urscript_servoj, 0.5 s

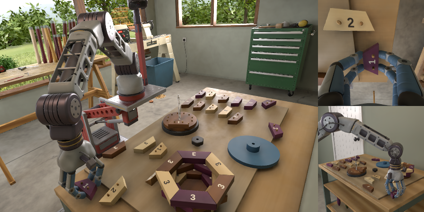R joints 54 53 66 0 61 35, 710 -571 30, -1 1 -100, 2 -100 -1, 31, tips 18 -24 146, 18 23 146, -18 24 146, -18 -24 147. Torso joints 382. Base. Camera 1175 -736 472, -61 67 -43, 76 64 -8
servoj([0.9393, 0.9307, 1.1584, 0.0010, 1.0628, 0.6077])
rq_move(191)
set_thumb([0.018, -0.024, 0.146])
set_index([0.018, 0.023, 0.146])
set_middle([-0.018, 0.024, 0.146])
set_ring([-0.018, -0.024, 0.147])
set_torso([0.382])
set_base([0.000, 0.000, 0.0000])

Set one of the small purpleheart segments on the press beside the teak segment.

servoj([0.8358, 0.6672, 1.5393, 0.0032, 0.9425, 0.8601])
rq_move(222)
set_thumb([0.018, -0.018, 0.144])
set_index([0.018, 0.014, 0.143])
set_middle([-0.018, 0.015, 0.143])
set_ring([-0.018, -0.014, 0.144])
